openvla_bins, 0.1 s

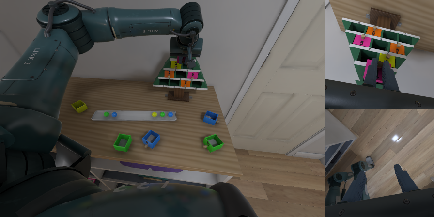R 474 319 202, 0 74 68, 76 44 -48, 60. L 91 -210 528, 8 12 99, -99 -9 9, 12. Base. Head 26 43. Camera 488, 0 -73 -68

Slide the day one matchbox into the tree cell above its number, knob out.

128 128 128 128 128 128 139 128 127 129 128 128 128 19 128 128 128 128 128
